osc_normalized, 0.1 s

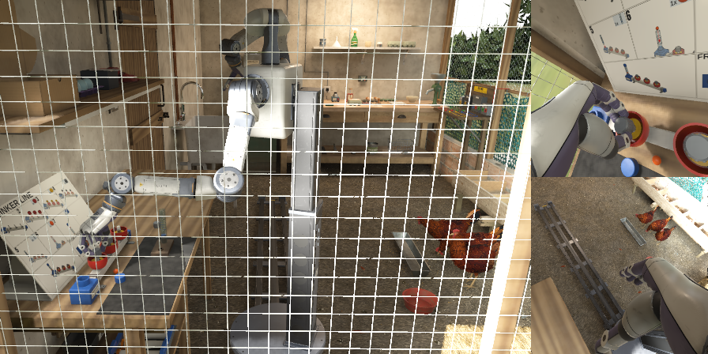R 300 -251 1350, 38 -8 -92, -61 -77 -18, 96, tips 15 -12 123, 21 106 124, 4 106 125, -13 107 122, -28 104 102. L 401 664 951, -1 0 -100, -52 -86 1, 20, tips 15 -30 124, 24 -64 126, 6 -64 125, -10 -42 57, -22 -41 51. Base. Camera -456 1618 1571, 29 -91 -31, -95 -31 1

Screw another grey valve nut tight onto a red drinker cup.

[0.000, 0.000, 0.000, 0.000, 0.000, 0.000, -1.00, 0.000, 0.000, 0.000, 0.000, 0.000, 0.000, 0.000, 0.000, 0.000, 0.000, 0.000, 0.000, 0.000, 0.000, 0.000, -0.004, -0.001, -0.001, 0.001, 0.000, -0.274, 0.90, 0.000, 0.000, 0.000, 0.000, 0.000, 0.000, 0.000, 0.000, 0.000, 0.000, 0.000, 0.000, 0.000, 0.000, 0.000, 0.000, 0.000, 0.000]
